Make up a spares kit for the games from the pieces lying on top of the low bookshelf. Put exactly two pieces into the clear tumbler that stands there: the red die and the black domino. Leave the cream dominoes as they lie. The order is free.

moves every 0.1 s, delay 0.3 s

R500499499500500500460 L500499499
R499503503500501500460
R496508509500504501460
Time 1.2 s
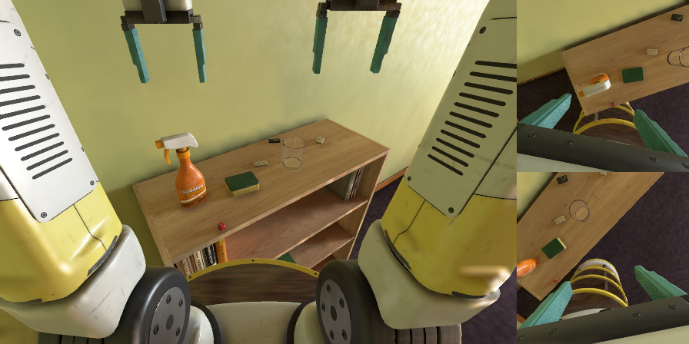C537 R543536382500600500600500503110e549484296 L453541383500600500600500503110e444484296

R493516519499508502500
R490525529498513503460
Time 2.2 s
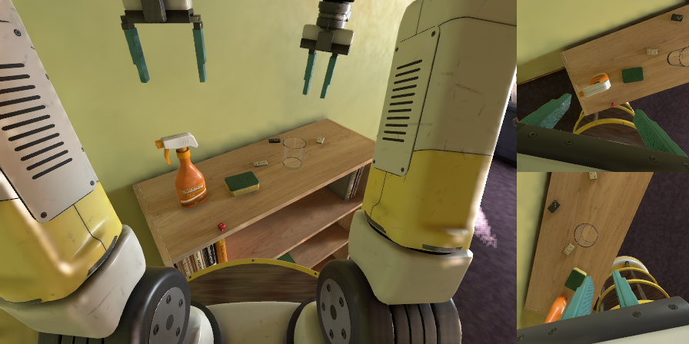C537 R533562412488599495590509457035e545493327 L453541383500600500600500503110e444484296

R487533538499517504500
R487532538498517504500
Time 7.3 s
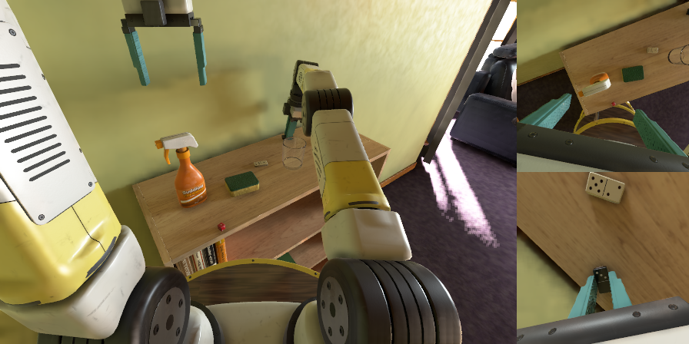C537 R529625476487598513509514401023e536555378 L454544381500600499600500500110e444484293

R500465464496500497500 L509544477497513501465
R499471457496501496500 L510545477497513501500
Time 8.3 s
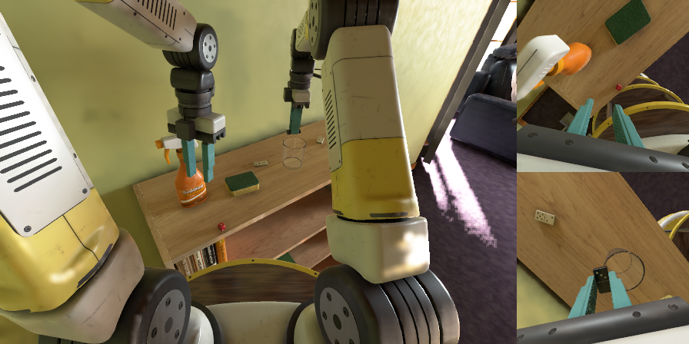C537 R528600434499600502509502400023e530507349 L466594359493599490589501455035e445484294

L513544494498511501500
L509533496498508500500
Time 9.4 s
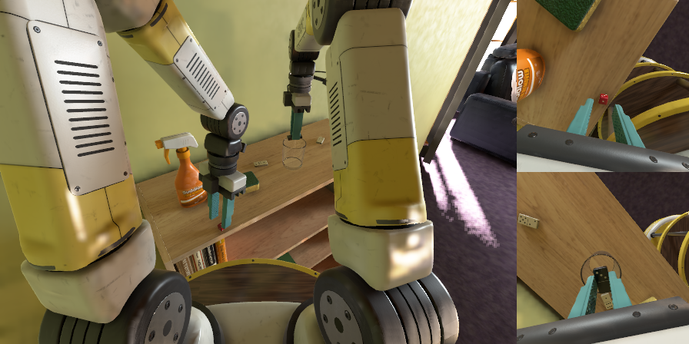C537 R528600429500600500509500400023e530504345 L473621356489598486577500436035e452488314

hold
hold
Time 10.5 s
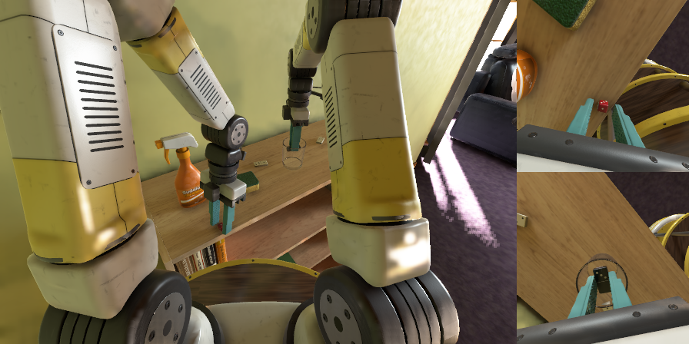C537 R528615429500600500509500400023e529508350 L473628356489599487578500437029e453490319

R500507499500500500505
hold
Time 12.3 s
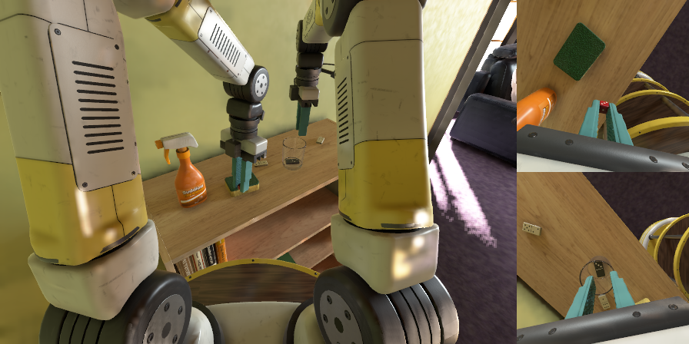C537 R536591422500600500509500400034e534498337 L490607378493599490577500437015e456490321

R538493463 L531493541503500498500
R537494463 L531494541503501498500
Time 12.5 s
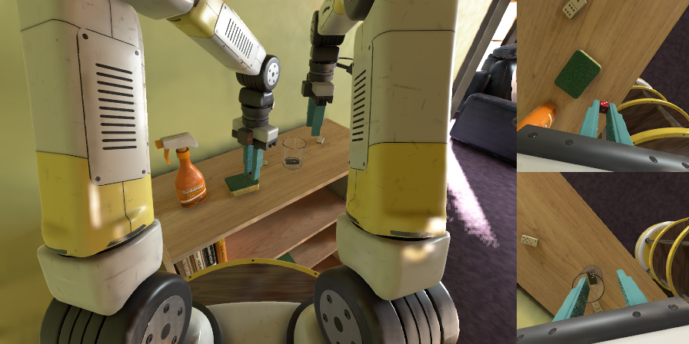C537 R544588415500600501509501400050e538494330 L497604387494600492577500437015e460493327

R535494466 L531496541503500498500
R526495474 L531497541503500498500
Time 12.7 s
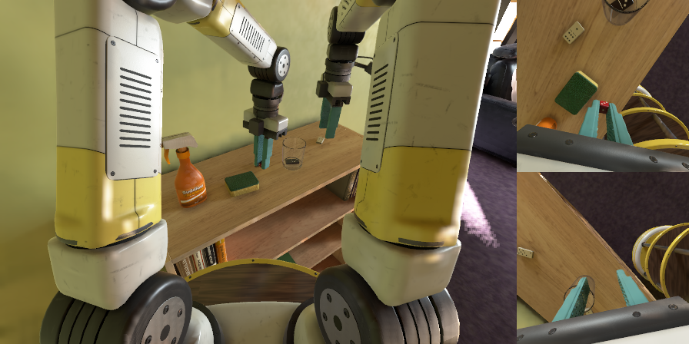C537 R552586407500600501509501400050e542490323 L504602396495600494577500437015e464497333

R517497482 L531498541503500498500
R507499491 L530498541503500498500
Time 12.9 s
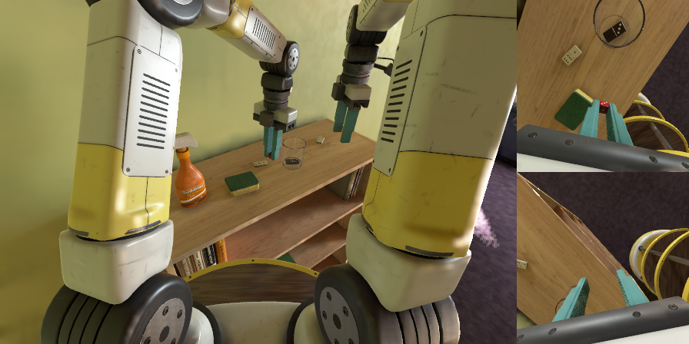C537 R560585399500600501509501400050e546488316 L511601406497600496577500436015e468502339

L529498538503500498500
R499499499 L522499528
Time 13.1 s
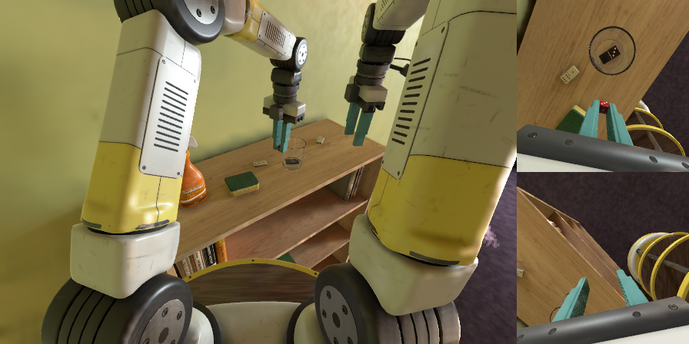C537 R564585395500600500509500400050e547487313 L518601415498600497577500436015e473508346

L513499518502500499500
L505499508
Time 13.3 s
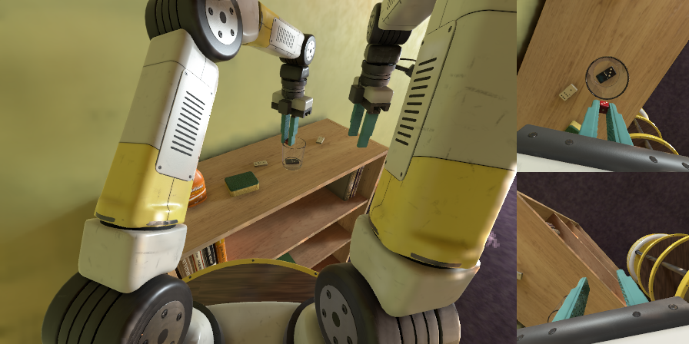C537 R565585395500600500509500400050e547487313 L525601424499600499577500436015e479515352

hold
hold
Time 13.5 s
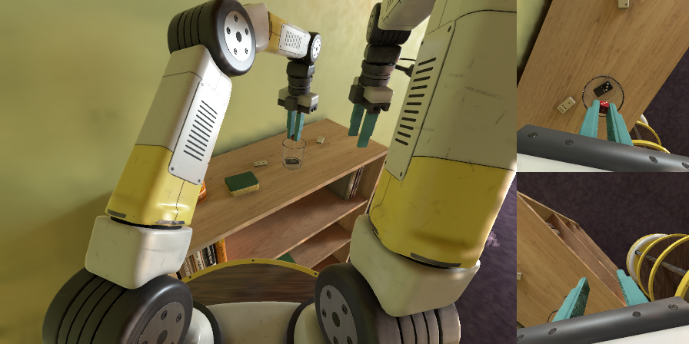C537 R565585395500600500509500400050e547487312 L528601428499600500577500436015e482519354

hold
hold
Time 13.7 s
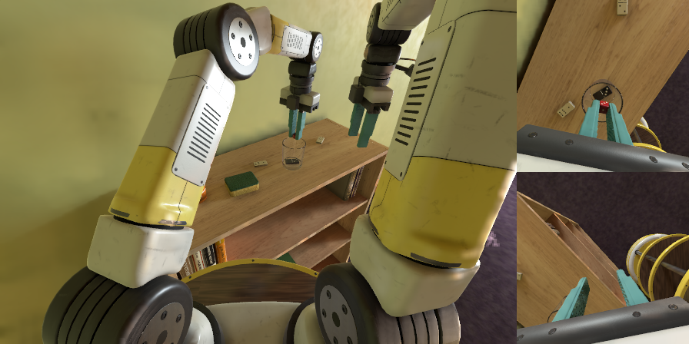C537 R565585395500600500509500400050e547487313 L528601429500600500577500436015e482520355

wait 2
R498499498
hold
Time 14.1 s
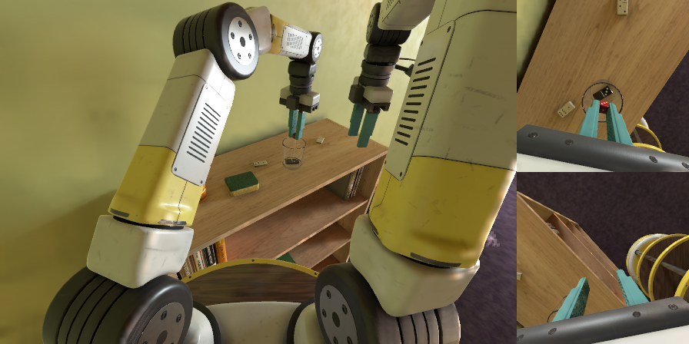C537 R565585395500600500509500400050e547487313 L528601429500600500577500436015e482520354

hold
hold
L498507498
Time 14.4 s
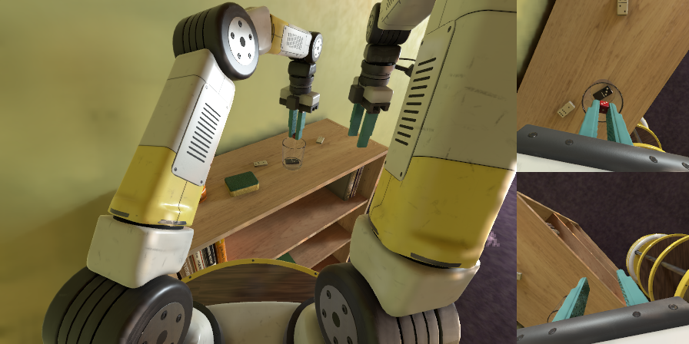C537 R565585395500600500509500400050e547487312 L528601429500600500577500436015e482520355

R499499499 L498515498
L499524499
L499530499
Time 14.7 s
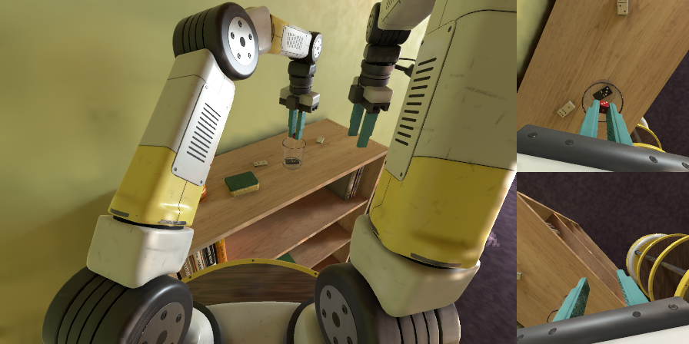C537 R564584395500600500509500400050e547487312 L528602429500600500577500436015e482520355

L499532499
L499530499
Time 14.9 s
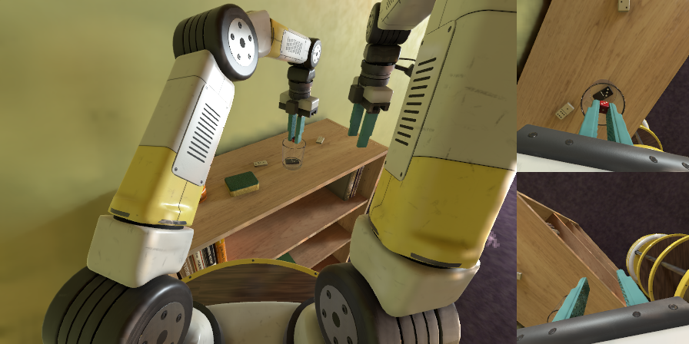C537 R565584395500600500509500400050e547487313 L528607429500600500577500436015e482521356

L499522499
L499513499500500499510
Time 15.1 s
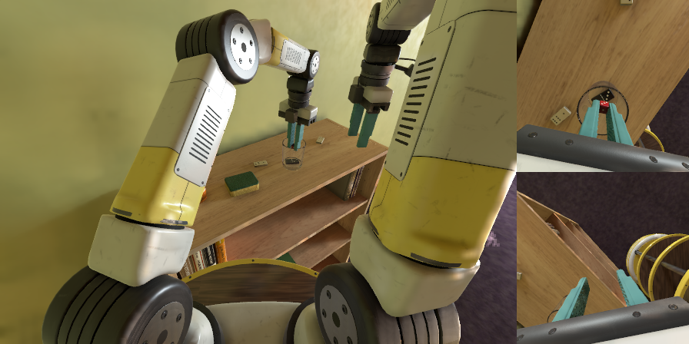C537 R565584395500600500509500400050e547487312 L528615429500600500577500436015e482523357

L499506499500500499505
hold
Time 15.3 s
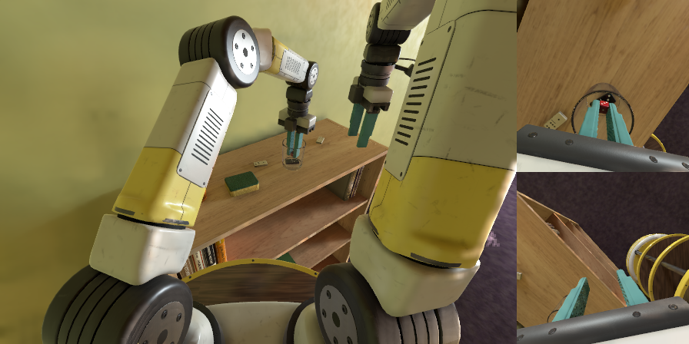C537 R565585395500600500509500400050e547487312 L528620429500600500577500436015e482524358

hold
hold
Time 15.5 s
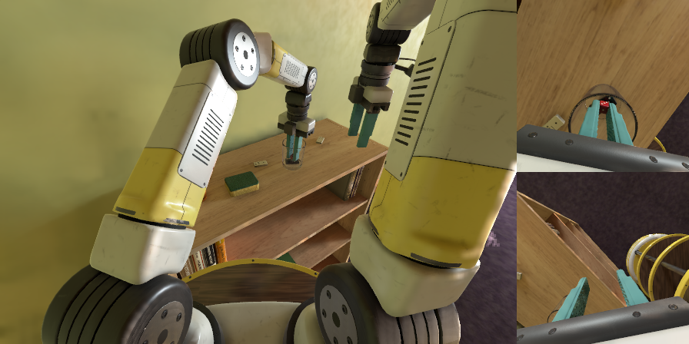C537 R565584395500600500509500400050e547487312 L528622429500600500577500436016e482525358

L499499498
hold
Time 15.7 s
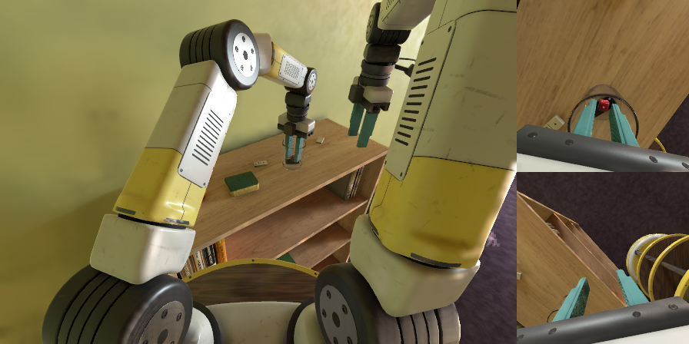C537 R565584395500600500509500400050e547487312 L528622429500600500577500436020e482525358

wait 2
L499491499
L499481499
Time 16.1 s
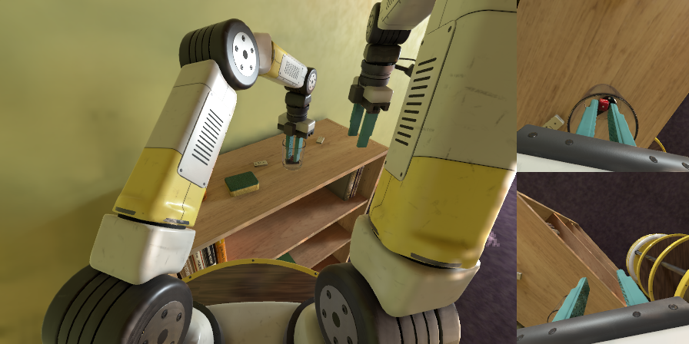C537 R565584395500600500509500400050e547487312 L528622429500600500577500436020e482525358

L500468499
L500457499
L499449499
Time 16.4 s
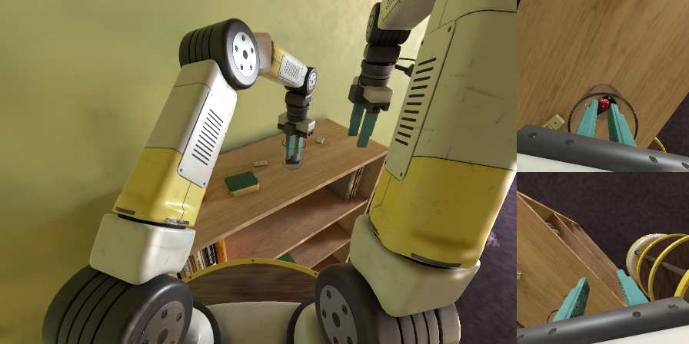C537 R565585395500600500509500400050e547487312 L528620429500600500577500436020e482524357

L499448499500500500530
L499449499
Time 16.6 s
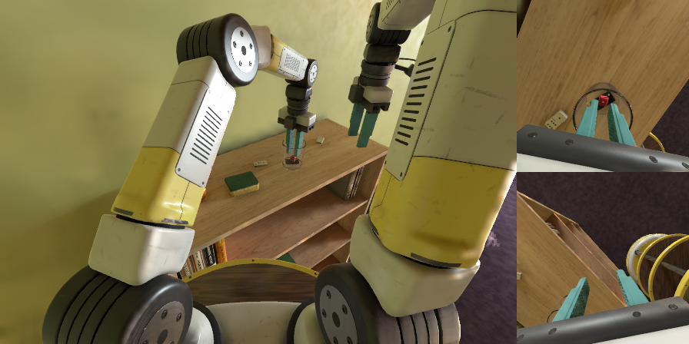C537 R565585395500600500509500400050e547487312 L528612429500600500577500436020e481521356

L499453499
L499465499
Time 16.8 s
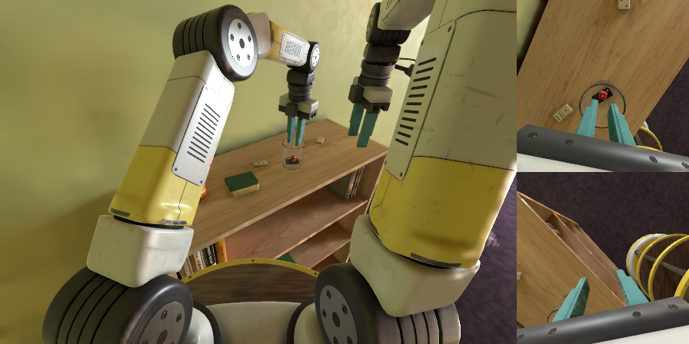C537 R565584395500600500509500400050e547487312 L528600429501600500577500436020e481519354

L499478498
L499489498
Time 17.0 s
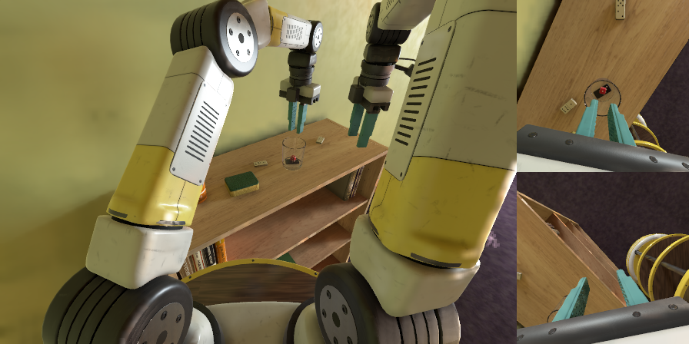C537 R565584395500600500509500400050e547487312 L528589429501600500577500436030e482518353

hold
L499500499
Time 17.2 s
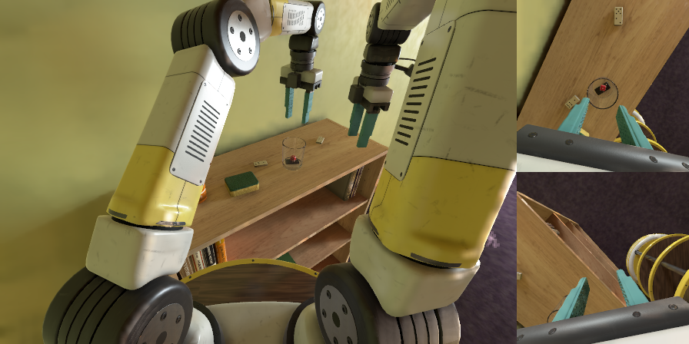C537 R565584395500600500509500400050e547487313 L528583429501600500577500436050e482518353

hold
hold
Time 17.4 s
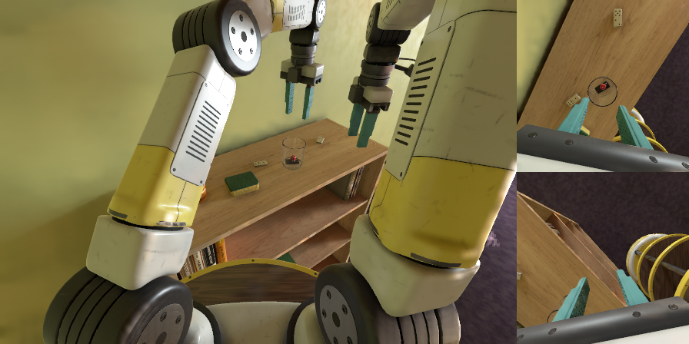C537 R564584395500600500509500400050e547487313 L528581429501600500577500436050e483518353

hold
hold
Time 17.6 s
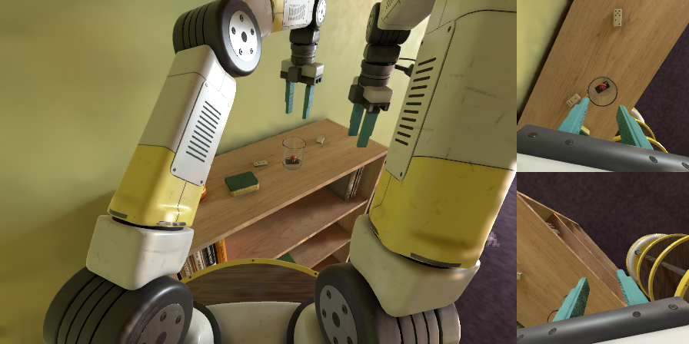C537 R565584395500600500509500400050e547487312 L528581429500600500577500436050e483518353

hold
hold
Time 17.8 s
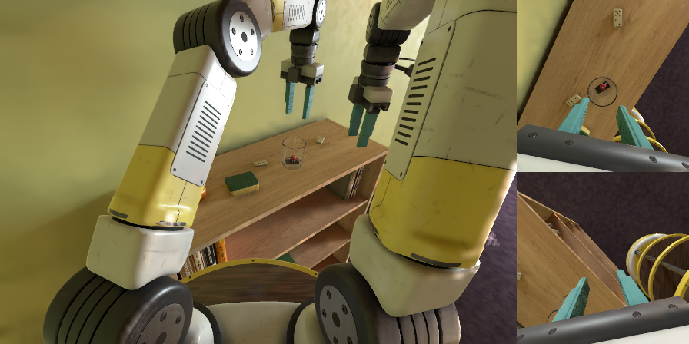C537 R565584395500600500509500400050e547487312 L528581429500600500577500436050e483518353

hold
hold
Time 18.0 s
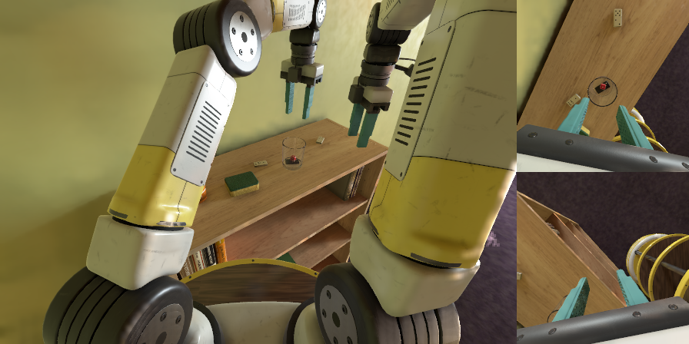C537 R565584395500600500509500400050e547487312 L528581429500600500577500436050e483518353

hold
hold
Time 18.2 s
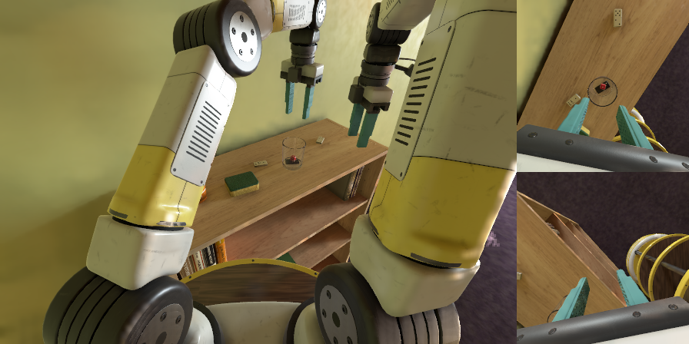C537 R565584395500600500509500400050e547487312 L528581429500600500577500436050e483518353

done
